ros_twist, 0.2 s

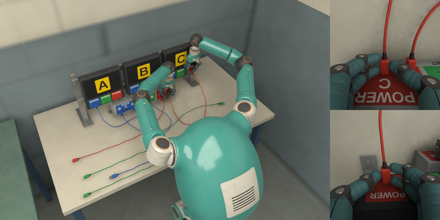R 600 -256 990, 11 0 -99, 0 100 0, 12, tips 0 -14 145, 12 15 146, -12 15 146. L 599 -77 867, 11 0 -99, 6 100 0, 12, tips 0 14 144, 12 -15 146, -12 -14 147. Base. Camera -608 569 2087, 63 -33 -70, -48 -88 -2

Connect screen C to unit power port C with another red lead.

right_twist: {linear: {x: -0.032, y: 0.003, z: 0.051}, angular: {x: 0.00, y: 0.00, z: 0.00}}
right_gripper: {position: 0.024}
right_thumb: {thumb_x: 0.000, thumb_y: -0.040, thumb_z: 0.002}
right_index: {index_x: 0.000, index_y: 0.037, index_z: 0.001}
right_middle: {middle_x: 0.000, middle_y: 0.034, middle_z: 0.000}
left_twist: {linear: {x: -0.073, y: 0.008, z: 0.096}, angular: {x: 0.00, y: 0.00, z: 0.04}}
left_gripper: {position: 0.024}
left_thumb: {thumb_x: 0.000, thumb_y: 0.037, thumb_z: 0.001}
left_index: {index_x: 0.000, index_y: -0.035, index_z: 0.002}
left_middle: {middle_x: 0.000, middle_y: -0.040, middle_z: 0.002}
cmd_vel: {linear: {x: 0.000, y: 0.000}, angular: {z: 0.00}}
